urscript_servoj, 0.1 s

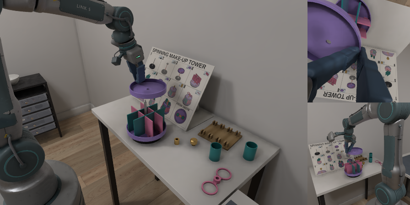R joints -8 -1 110 -2 55 10, 495 61 1031, 27 1 -96, 1 100 1, 1. Torso joints 21. Base. Camera 98 -618 1370, 49 72 -49, 82 -57 -2
servoj([-0.1446, -0.0184, 1.9162, -0.0354, 0.9659, 0.1760])
rq_move(251)
set_torso([0.021])
set_base([0.000, 0.000, 0.0000])

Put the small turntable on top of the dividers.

servoj([-0.1840, 0.0022, 1.9738, -0.0290, 0.8911, 0.1816])
rq_move(255)
set_base([0.000, 0.000, 0.0001])
